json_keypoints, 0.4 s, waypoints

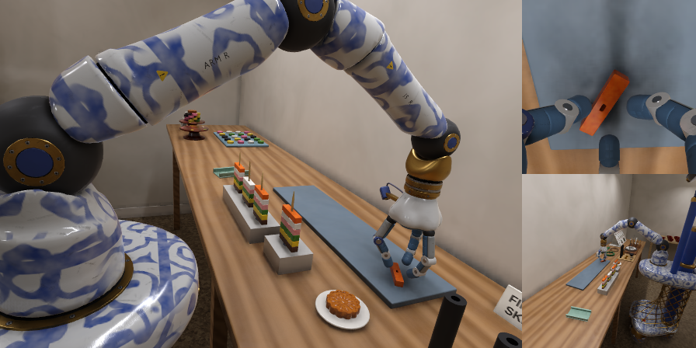R 629 12 47, -1 0 -100, 84 -54 -1, 33, tips 0 -25 146, 22 12 146, -21 12 147. Base. Camera 167 -382 383, 34 89 -31, 94 -33 7
{"arm": {"points": [630.2, 12.3, 166.8, 606.7, 26.4, 47.0, 651.5, -2.3, 46.7], "thumb": [0.0, -24.6, 146.3], "index": [21.5, 12.4, 146.5], "middle": [-21.0, 12.4, 146.5]}, "base": [0.0, 0.0, 0.000]}

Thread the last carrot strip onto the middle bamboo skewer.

{"arm": {"points": [630.3, 12.4, 149.7, 606.9, 26.5, 29.9, 651.8, -2.2, 29.6], "thumb": [0.0, -24.1, 146.3], "index": [21.6, 12.3, 146.4], "middle": [-21.3, 12.7, 146.6]}}
